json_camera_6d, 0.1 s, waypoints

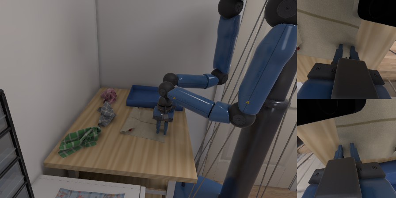R 97 105 1091, -6 89 44, -98 -14 15, 25. L 65 160 976, -7 89 44, 98 15 -16, 25. Base. Camera 583, 6 -90 -44
{"right": {"position": [0.097, 0.105, 1.091], "rotation": [-0.202, 0.423, -0.883, -0.977, -0.144, 0.155], "gripper": 0.025}, "left": {"position": [0.065, 0.160, 0.976], "rotation": [0.206, -0.420, 0.884, 0.976, 0.151, -0.156], "gripper": 0.025}, "base": [0.000, 0.000, 0.000]}

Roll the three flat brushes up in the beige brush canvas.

{"right": {"position": [0.097, 0.106, 1.092], "rotation": [-0.211, 0.422, -0.882, -0.976, -0.148, 0.162], "gripper": 0.025}, "left": {"position": [0.065, 0.161, 0.976], "rotation": [0.207, -0.421, 0.883, 0.976, 0.151, -0.156], "gripper": 0.025}, "base": [0.000, 0.000, 0.000]}
